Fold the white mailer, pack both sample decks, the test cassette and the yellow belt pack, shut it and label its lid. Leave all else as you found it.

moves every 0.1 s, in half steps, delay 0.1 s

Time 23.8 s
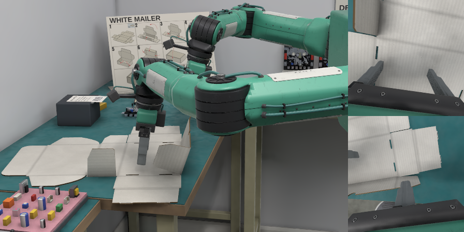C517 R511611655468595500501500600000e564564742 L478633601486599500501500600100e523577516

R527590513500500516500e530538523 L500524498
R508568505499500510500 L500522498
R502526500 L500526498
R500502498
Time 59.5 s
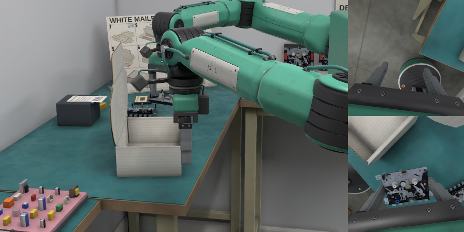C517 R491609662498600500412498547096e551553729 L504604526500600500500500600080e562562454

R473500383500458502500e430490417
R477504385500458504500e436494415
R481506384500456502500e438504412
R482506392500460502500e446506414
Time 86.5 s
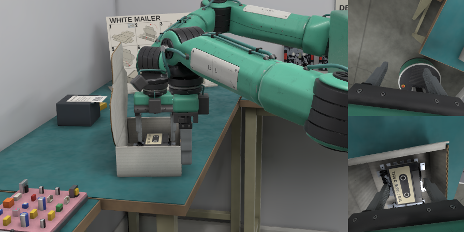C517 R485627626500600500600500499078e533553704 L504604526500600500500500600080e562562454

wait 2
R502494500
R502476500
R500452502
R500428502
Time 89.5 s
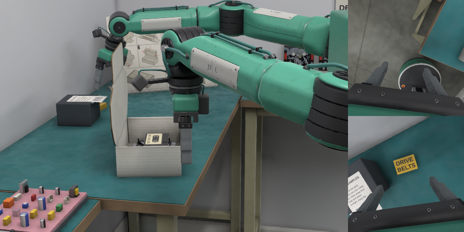C517 R433616739471595513542500591104e544561723 L504604527500600500500500600080e562562454

R479512514504494504500
hold
hold
hold
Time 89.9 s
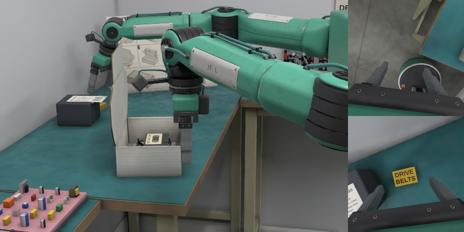C517 R432616740469594514541500591104e542563721 L505604527500600500500500600080e562562454

R500500496
R500500496
R501498494
R503498494
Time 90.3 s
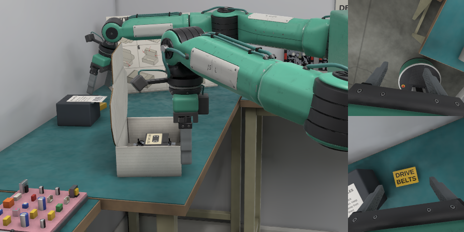C517 R432617739469594514541500591104e542563721 L504604526500600500500500600080e562562454

hold
hold
hold
R494538501500494500492
R485576505500490500500
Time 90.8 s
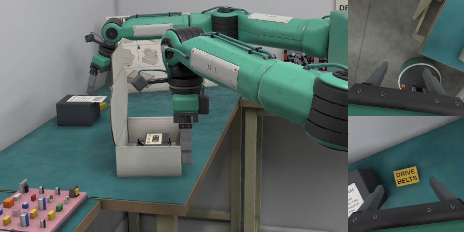C517 R432617739469594514541500591104e541565720 L504604526500600500500500600080e562562454

R487586505500492500500
R496560502502496500463e480532474
R502530500
hold
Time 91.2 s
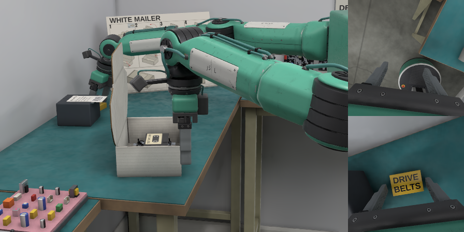C517 R429633740469594513537499593070e538572716 L504604527500600500500500600080e562562454

hold
hold
hold
R504496498
R507466495
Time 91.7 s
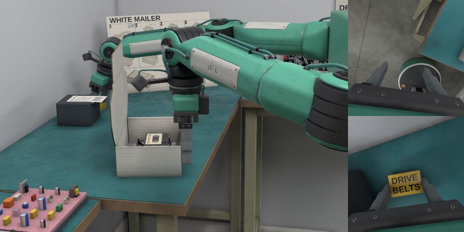C517 R429633740468594513536499593068e538572715 L504604526500600500500500600080e562562454

R513432489
R533414471500498500500
R555422453498496500500e554446562
R571432437498494500500
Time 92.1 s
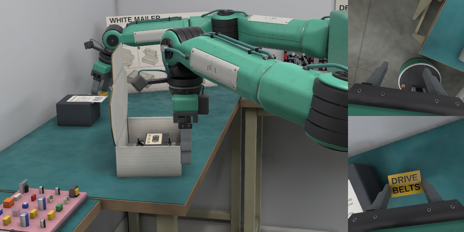C517 R435619734468594513535499594068e546562725 L504604526500600500500500600080e562562454

R581438428498492500500
R584440422500492500500
R586438422498492498500
R584438420498492498500e547470531
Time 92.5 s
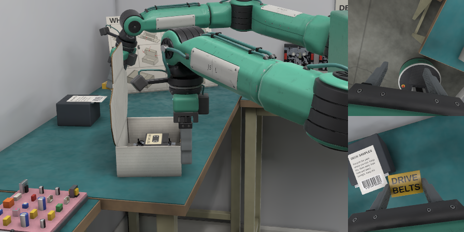C517 R451606719467594511530500595068e560555737 L504604526500600500500500600080e562562454

R586438420498492498500
R586440422500492498500
R584440420498492498500
R579444413498492498500
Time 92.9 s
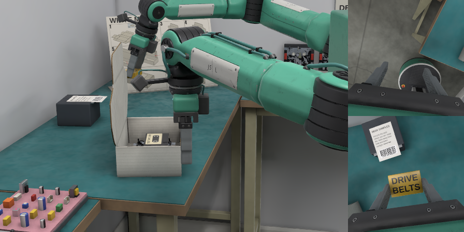C517 R469594703467594509525500597068e568550742 L504604526500600500500500600080e562562454

R575452407500492498500e508474499
R561472393500492500500e487474485
R544490382498492500500e469478473
R528510376498492498500e450480459
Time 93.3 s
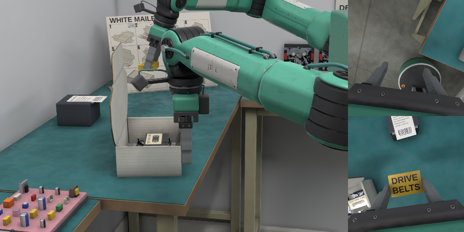C517 R481588681466594507519500598068e567545741 L505604526500600500500500600080e562562454

R514522375500490500500
R508530374500490500500
R506532374498492500500e430492435
R506530376498492500500e431492429
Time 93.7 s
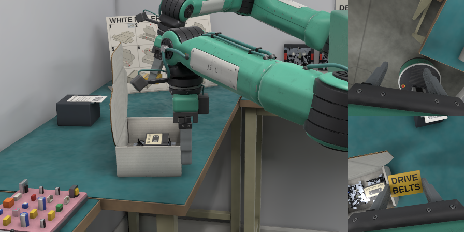C517 R483594655467594505513500599068e554542729 L504604526500600500500500600080e562562454

R506530378500492502500e431496423
R506530378500492502500e434498417
R508532378498492500500e436502411
R506532378498492500500e441504408
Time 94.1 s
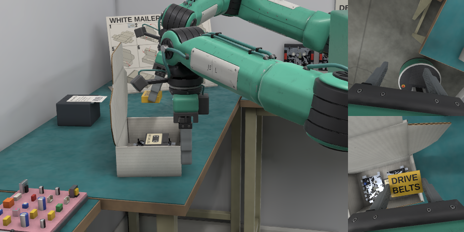C517 R484602626467594503507500600068e540541712 L504604526500600500500500600080e562562454

R506530380498492502500e445508404
R506532378500492502500e448512398
R506530380500492502500e454514397
R506520420e471512427
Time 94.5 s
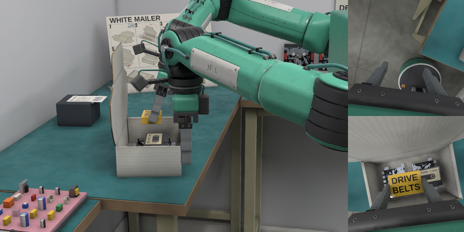C517 R485608604466594502503499600068e530543691 L504604526500600500500500600080e562562454

R503508468498498500500e489508471
R502498500
hold
hold
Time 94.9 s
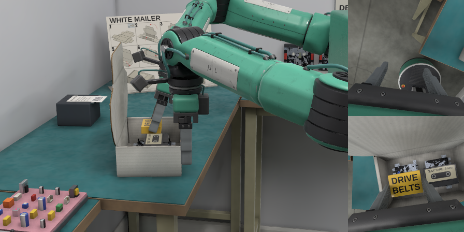C517 R485609600466594500502500600068e528543688 L504604526500600500500500600080e562562454

hold
hold
R503498506
hold
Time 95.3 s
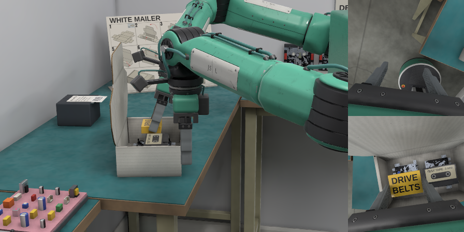C517 R485609600466594501502500600068e528543688 L504604526500600500500500600080e562562454

hold
R502498502
hold
R502500502 L500496504502502500493
R502524500 L479484526512526501500
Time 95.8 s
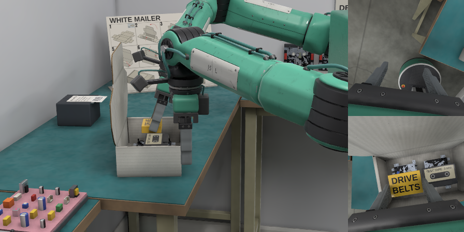C517 R485609600466594501502500600068e528544688 L504604526500600501501499600073e562562454

R502552498 L457468550526554505494
R502564500500500502500 L443460565533570509500
R502558500 L441458567535572513493
R504546500e495522493 L443456567536572518500e461510530
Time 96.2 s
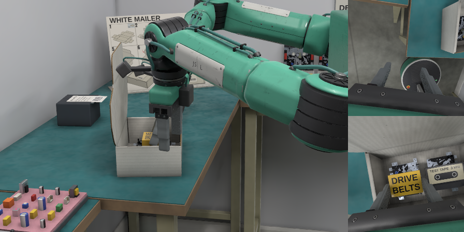C517 R485621600465594501502500600068e527550687 L494597538500598522544480588060e555564459

R504532502500500500516 L445456569536570522494e460512536
R502514502 L443458569535568528500e460518538
L443460565535566532493e460524538
L438462560536564538500e462528540
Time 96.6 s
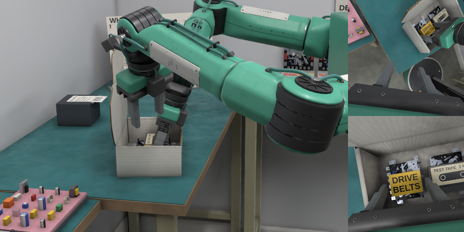C517 R485626600465594501502500600084e526552686 L481589551501589547583474549047e547567467

R502496500 L435472552536562542493e464530541
R504484502 L426488541536558546500
R500456502 L423492531534552546500
R500436502 L448498517523534530500
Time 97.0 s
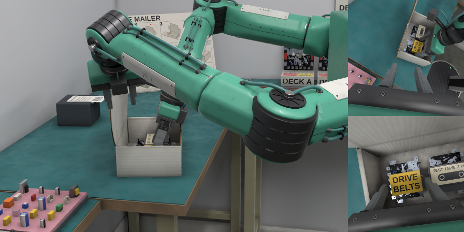C517 R485620600465594501502500600084e527550687 L464585561501572570600498501040e540574475

R501424506500498500495
R504430543502482496500e522470544 L502498502502502504500
R504446585507464491490e534482582
R503458613509454489500e544496603
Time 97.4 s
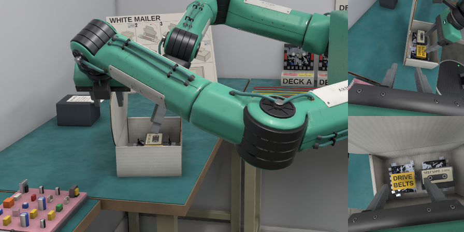C517 R485608608468595499489498599074e531544696 L463585561500570571600501498040e539576477

R503462617509450491495e550502601
R503462613507450491500e555504598
R505460611507450491495e556508588
R505460613507450493500e556510580
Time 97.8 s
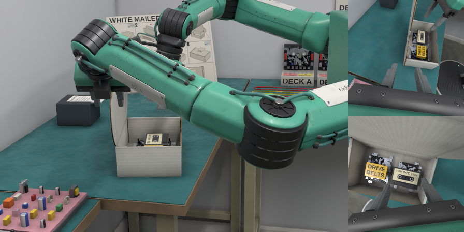C517 R486600632476597493454495589064e543544717 L463585561500570571600501498040e539576477

R503462613505450492494e557512574
R503460615505450492500e556514566
R501460609503450494494e551514555
R494454598503444494500e538510538
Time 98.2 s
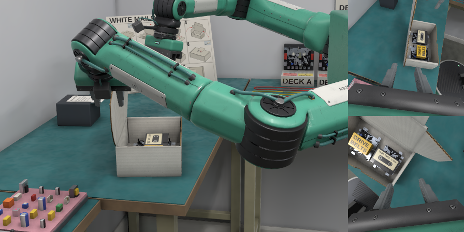C517 R486592655483598488425495566052e556547732 L463585561500570571600501498040e539576477

R484442579501438494494e520502518
R463436525500436496500e478490478
R441434470498438498494e440478438
R417454448498442498500e418482412
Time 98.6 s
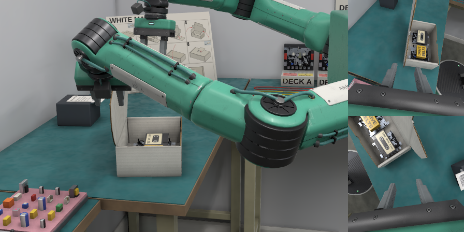C517 R479580663493598482404498527040e554545729 L463585562500571571600501498040e539576477

R406476455498446498500e417496403
R434494475498466500500e444504432
R475498490498486502500
hold
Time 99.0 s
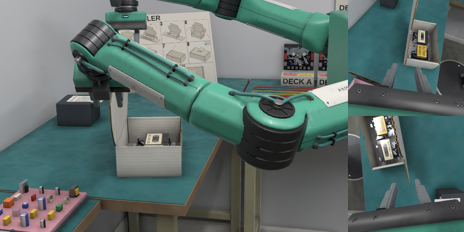C517 R465577656499598479400499502040e543544717 L463586561500570571600501498040e539576477

hold
hold
hold
L500500500
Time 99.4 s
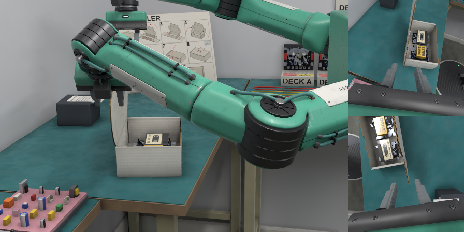C517 R465577656498598479400499502040e543544717 L463586561500570571600501498040e539576477

R500500498 L500500500
hold
hold
hold
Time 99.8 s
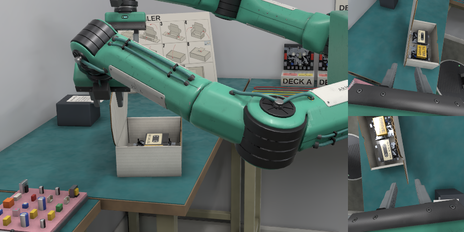C517 R465577656498598479400499502040e543545717 L463586561500570571600501498040e539576477

R502522496500500500492 L504514517500500500492
R503546492502500500484 L505532535500500502484
R503560490 L504542545
R503554490500500502476 L504538543500500500476
